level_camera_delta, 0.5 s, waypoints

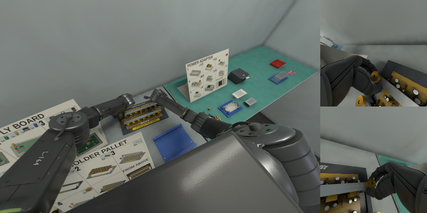R -4 653 496, 0 100 0, 27 0 96, 19, tips 13 23 104, 20 55 105, 5 53 104, -9 35 47, -18 35 43. L -281 653 372, 0 100 0, 100 0 2, 33, tips 13 -17 104, 20 -62 105, 5 -63 105, -8 -34 55, -18 -32 50. Base. Camera 1499, 0 83 56, 100 0 0

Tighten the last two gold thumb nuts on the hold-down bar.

R500500501500498500502t500499500i500501500m500501500r500499500l500500500 L495500502500501500486t500494501i500506501m500507500r500500500l501500500 B500500500
